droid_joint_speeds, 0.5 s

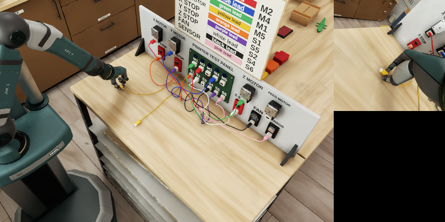R joints -93 26 123 -6 -8, 25 511 15, 9 2 -100, -16 99 1, 3, tips 15 34 124, 16 60 125, 7 44 68. Torso joints 612. Base. Camera 845 21 1009, -45 42 -78, 69 72 -1

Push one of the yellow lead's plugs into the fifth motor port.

[0.04, 0.04, -0.02, 0.00, 0.52, 1.00, -0.001, -0.008, 0.003, -0.002, 0.010, 0.004, 0.000, 0.000, -0.005, 0.000, 0.000, 0.000, 0.000]
